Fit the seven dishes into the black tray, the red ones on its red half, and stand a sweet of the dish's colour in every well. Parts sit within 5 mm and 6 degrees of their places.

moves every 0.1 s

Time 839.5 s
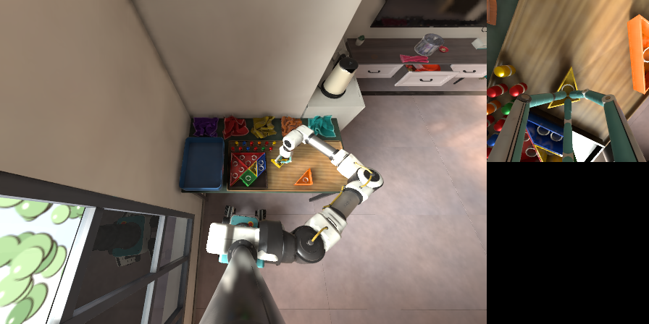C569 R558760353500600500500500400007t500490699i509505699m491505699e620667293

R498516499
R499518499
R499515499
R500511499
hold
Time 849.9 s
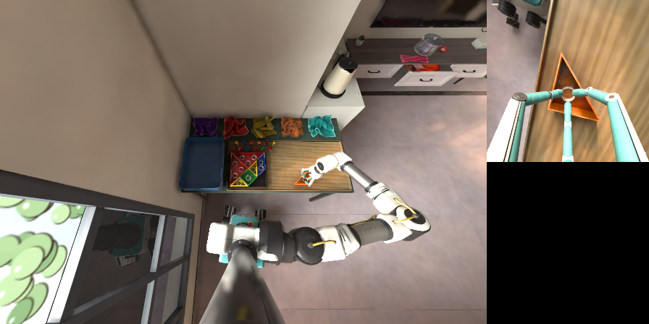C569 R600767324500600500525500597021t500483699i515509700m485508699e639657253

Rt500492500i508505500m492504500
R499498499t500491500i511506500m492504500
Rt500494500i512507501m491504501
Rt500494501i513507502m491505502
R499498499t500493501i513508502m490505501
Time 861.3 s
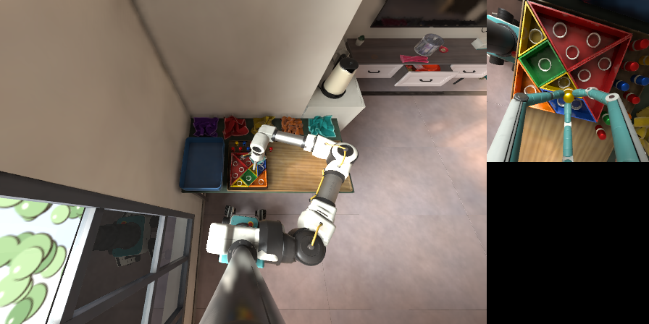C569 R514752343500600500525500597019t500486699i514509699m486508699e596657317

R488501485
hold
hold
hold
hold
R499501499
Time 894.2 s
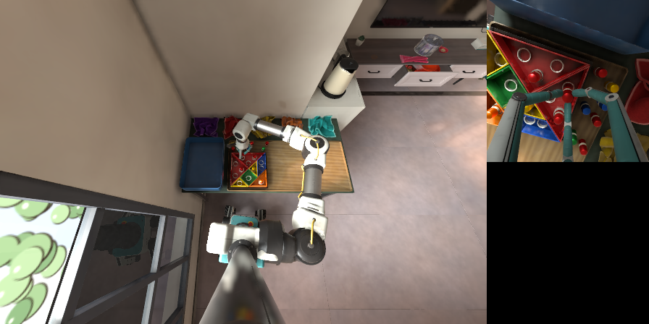C569 R493754363500600499520501598020t500483699i514508699m486508699e572661327

R499516500
R499518499
R499517499
R499513499
R499511499
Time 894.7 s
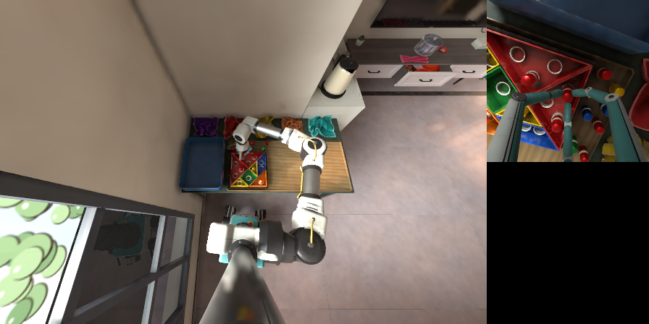C569 R493761363500600500520500598020t500483699i514508699m486508699e571665327

R499508499
Rt500506498i493496497m507495497
Rt500502499i497498499m502498499
Rt500499500i501500500m499500500
Rt500499500i501501500m499501500
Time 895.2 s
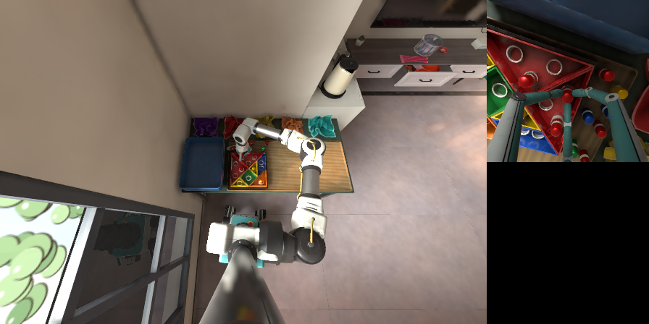C569 R493763363500600500520500598022t500482699i515508699m485508699e571666327

Rt500498500i502501500m499501500
Rt500498500i502501500m498501500
Rt500497500i502501500m498501500
Rt500499500i503501500m498501500
Ri502501500m498501500
Rm499501500
Rt500499500
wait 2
R499490499
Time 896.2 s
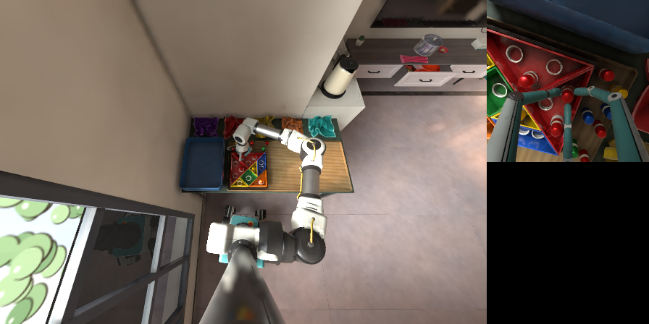C569 R493763363500600500520500598031t500478699i519511700m481511699e571666327

R499481500
R500475503
R500477507t500499500i501501500m498501500
R502483516
R503490526i501501500
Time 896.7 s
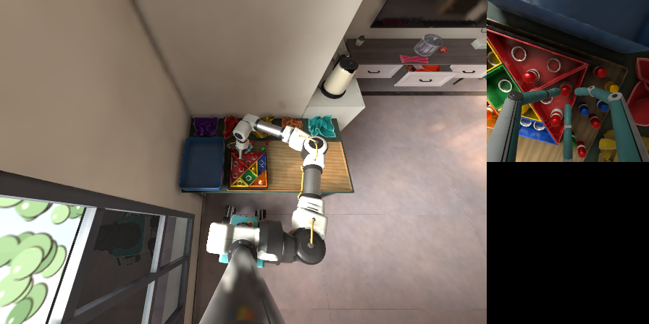C569 R493756365500600500520500598033t500477699i520511700m480512699e571662327

R505496540
R507502550
R508508554
R507512550500500500500
R506513539
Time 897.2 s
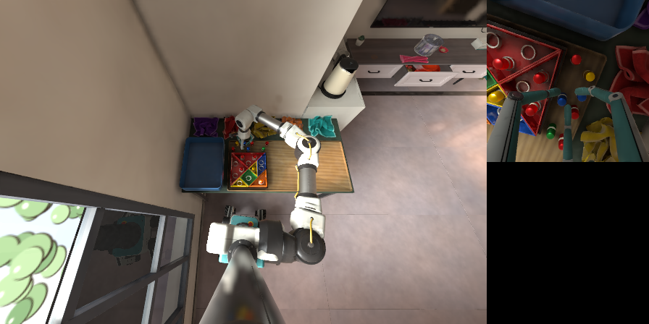C569 R496756381500600499520501598034t500477699i520512700m480512700e564665329

R504512527
R502507516
hold
hold
hold
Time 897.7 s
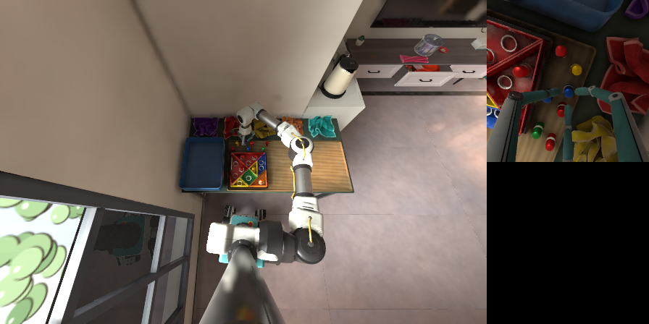C569 R497760390500600499520501598034t500477699i520512700m480512700e559667329

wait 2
R498502499
R497505499
R497511499
R498515499t500502500i497498500m502499500
R499514499t500507500i492496500m507496500
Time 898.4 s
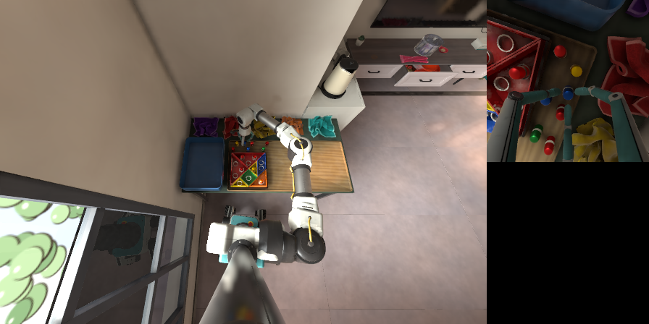C569 R497763390500600499520501598033t500477699i520511700m480512700e558669329

R499510500t500501500i498499499m502499499
R499505500t500505499i493496498m507496498
Rt500501500i498499500m502499500
Rt500504501i497498501
Rt500501500i499499500m501500500
Rt500505498i493496497m507496497
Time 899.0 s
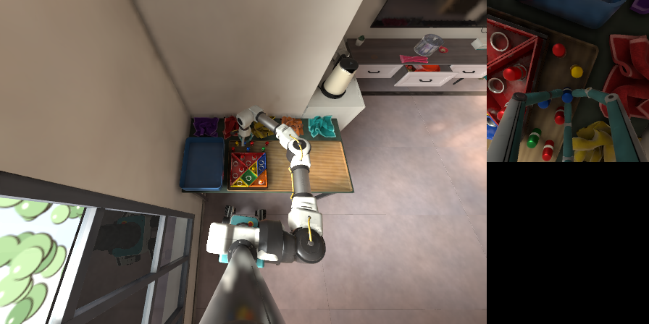C569 R497766391500600500520500598022t500482700i514508700m485509699e557670329

R499499499t500507497i491495496m509494496
R499494499
R499488499t500506498
R499476499
R500467498
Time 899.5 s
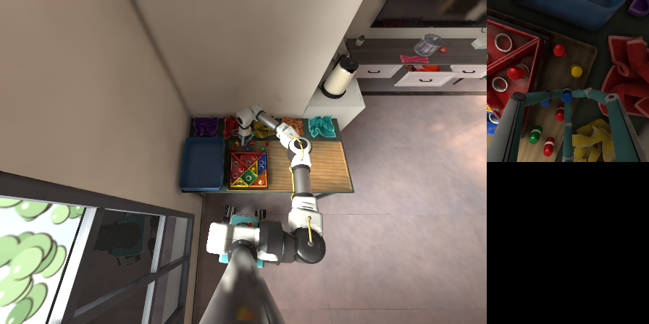C569 R497762390500600500520500598020t500483699i513508699m486508698e558669329

R502461496501502500500
R506462491500505499500
R512468483500510500500
R519477473500516500500e536482494
R531486459500524500500
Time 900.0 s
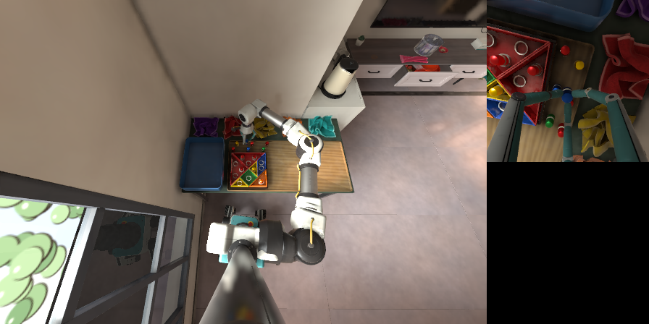C569 R501750385500600501531499595020t500483699i513508699m486508698e566661328

R540492447499531500500
R548498438499536500500
R550501434499539500500
R547506437499537500500
R540508445499532500500
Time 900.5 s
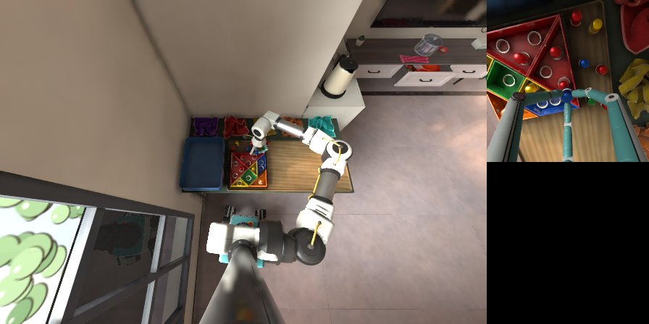C569 R519750363500600501570499571020t500483699i513508699m486508698e591657319

R530509458498525500500
R520508470498518500500
R511506482
hold
hold
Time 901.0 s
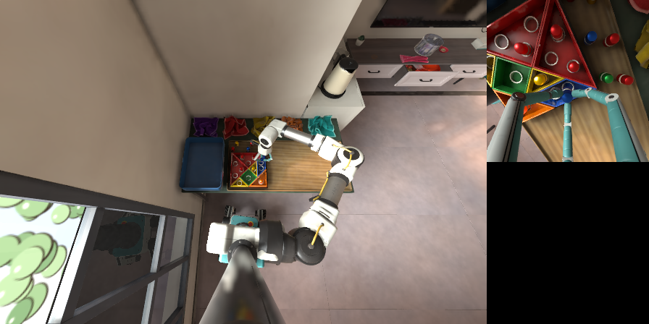C569 R525753354500600499583501556020t500483699i513508699m486508698e601658313

hold
hold
Ri492494497m508496498
hold
R499502500501500499500
R499505501
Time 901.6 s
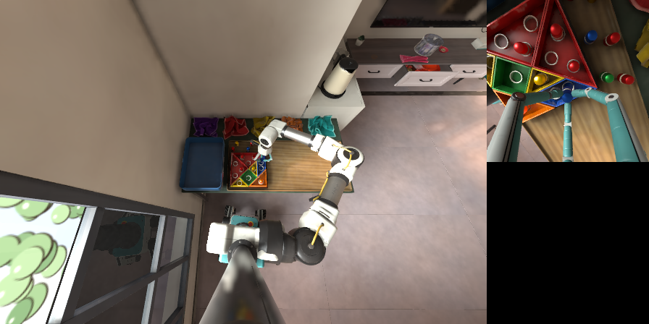C569 R526754354500600499583500556020t500483699i513508699m486508699e601658313

R499511501
R499516501
R499517500
R499516499
R499514499
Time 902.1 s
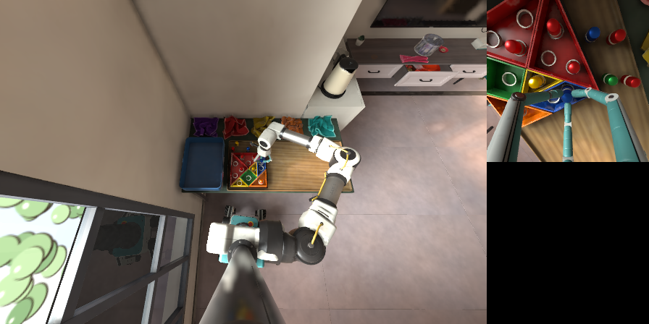C569 R526760354500600500583500556020t500483699i513507699m486508699e600661314

R499511499
R499508500
Rt500504499i494496498m506496498
Rt500501499i498499499m502499499
R499500499t500499500i501500500m499500500
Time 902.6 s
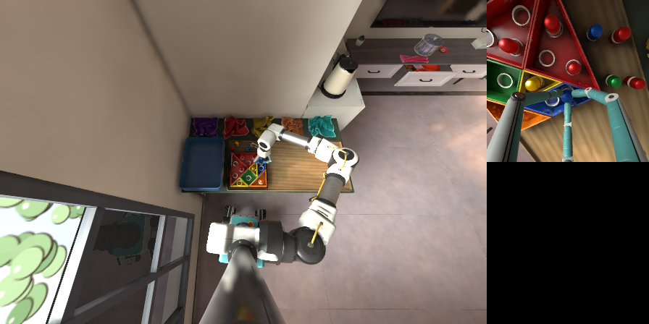C569 R526763354500600500583500556021t500482698i514508699m486509699e600663314

Rt500499500i501501500m499501500
Rt500498500i502501500m498501500
hold
Rm499501500
Ri503502500m498501500
Rt500499501
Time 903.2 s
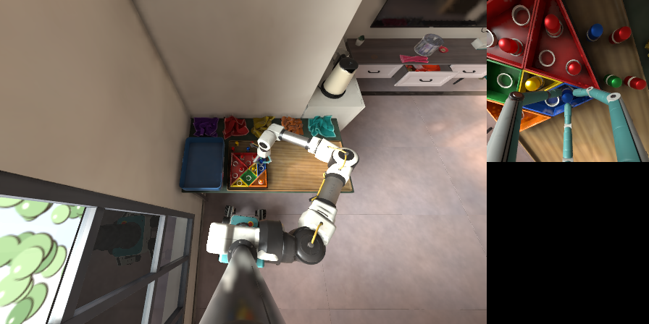C569 R526763354500600500583500556027t500480698i517510699m483510699e600663314

hold
hold
R499490499
R499481500m499500500
R500476503
R501477507t500498500i502501500m498501500
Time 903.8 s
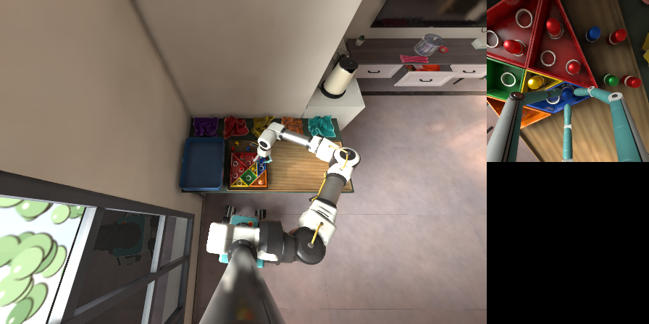C569 R526759354500600500583500556030t500479699i518511699m481511699e600661314

R503484515
R505490524
R507497538e490499507
R509502548e485502510
R509507551
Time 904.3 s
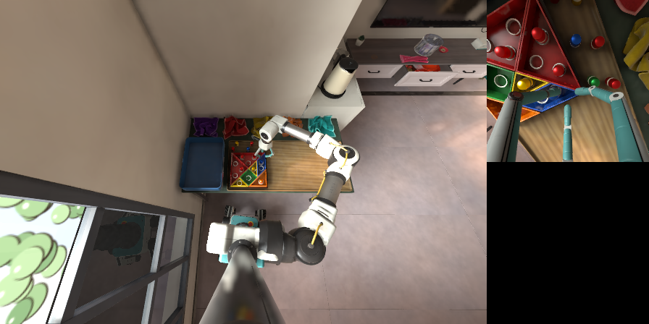C569 R528755365500600499583500556034t500477699i520512699m480511699e598660315

R509511547500500500500
R507512536
R505511526
R503508515
hold
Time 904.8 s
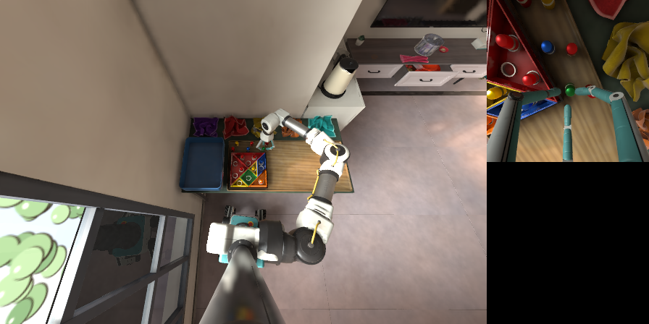C569 R531760379500600499583501556034t500477699i520512699m480511699e591663319

hold
hold
hold
R498502499501500500500
R497506500
R497512500
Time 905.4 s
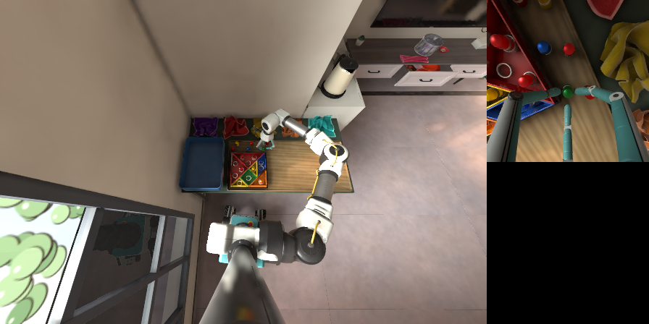C569 R531761380500600500583500556034t500477699i520512699m480511699e591664319

R498516500t500503500i499499500m502499500
R498515499t500508500i494496500m506496500
R499511499t500503500i499499500m501499500
Rt500504499i494497499m506497499
Rt500502500i499500500m501500500
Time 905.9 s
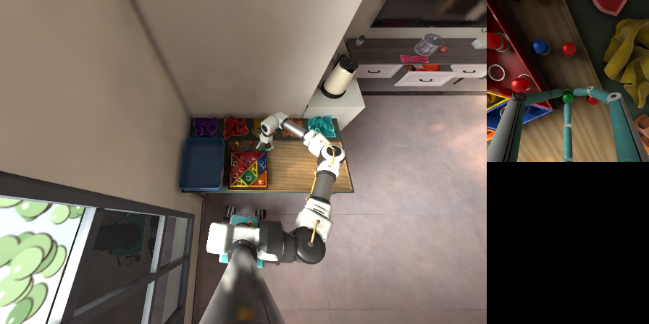C569 R530766380500600500583500556025t500482699i517510699m483509699e590666319

Rt500504500i497498500m503498500
Rt500501500i499500500m501499500
Rt500504498i493496498m507496498
Rt500507497i490494496m510494496
R499494499i491495497
R499488499t500507498i491495497m510494497
R499476499t500504499i494497498m507496498
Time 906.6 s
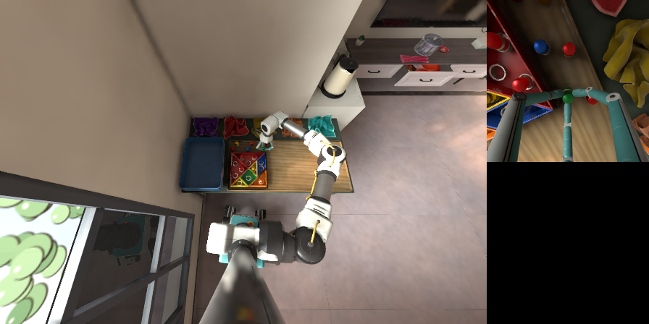C569 R530765380500600500583500556021t500484699i515508699m485508699e590666319

R499467499
R498461497
R496462493
R492468485
R487477475
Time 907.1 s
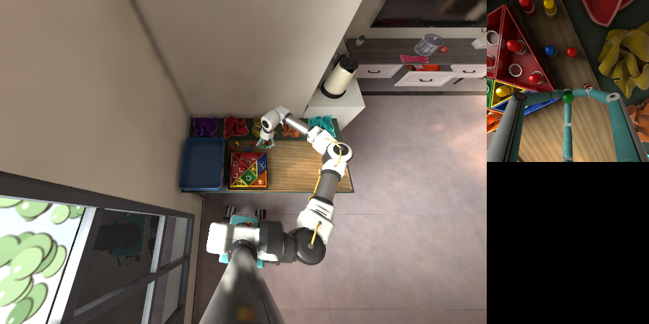C569 R529752377500600500583500556021t500484699i515508699m485509699e593660318

R481485463
R476492452
R471496443e507494496
R468498437
R466498434499500500500
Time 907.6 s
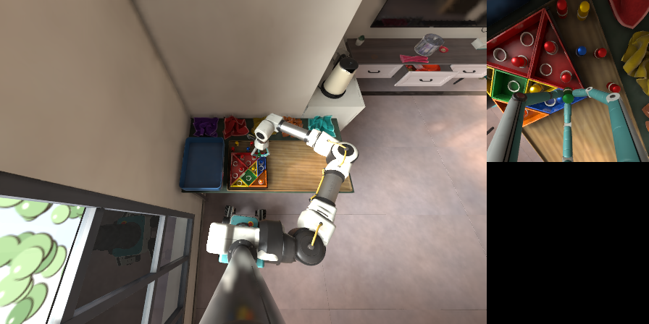C569 R520749358500600501583499556021t500484699i515508699m485509699e596657317

R466499432
R467500433
R468502435
R471506442
R475509450
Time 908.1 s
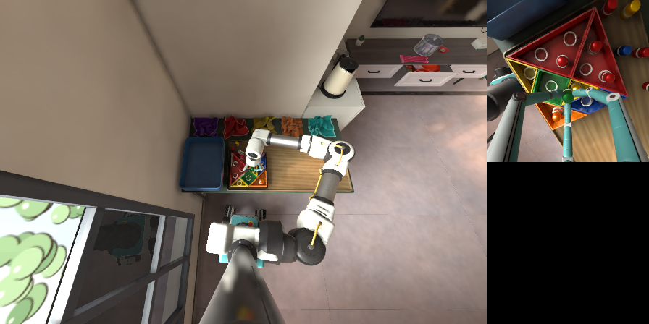C569 R508751334500600500583500556021t500484699i515508699m485509699e593657318

R481509462e491507505
R487508473e492504504
R492505484
R495503492499500500500
hold
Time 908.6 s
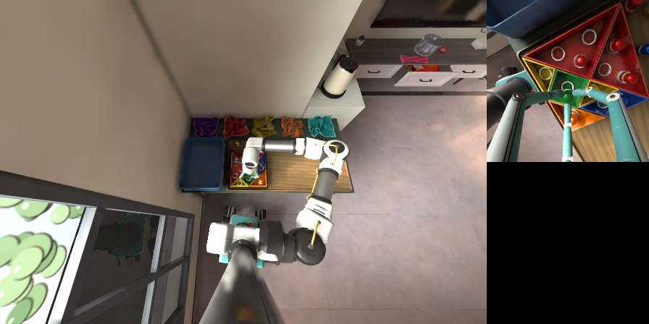C569 R504753325500600500583500556021t500484699i515508699m485509699e590659320

hold
hold
R498502499501500500500
R497506499
R497511499
R498516499
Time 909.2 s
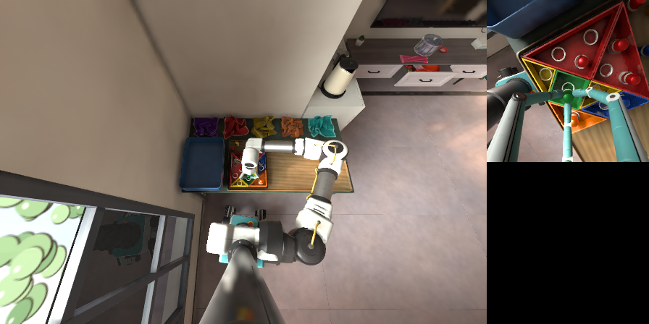C569 R504755325500600500583500556021t500484699i515508699m485509699e589660321

R499517499
R499517499
R499514500
R499511499
R499507500
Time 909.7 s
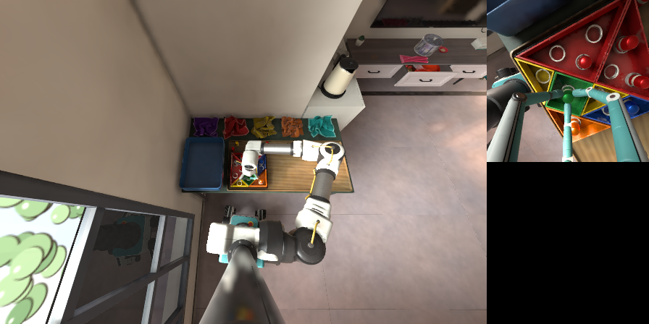C569 R503761325500600500583500556021t500484699i515508699m485509699e588664321

R499505499t500503499i495498499m506497498
Rt500501500i498499500m502499500
Rt500499500i501500500m499500500
Rt500499500i501501500m499501500
Rt500498500i502501500m498501500
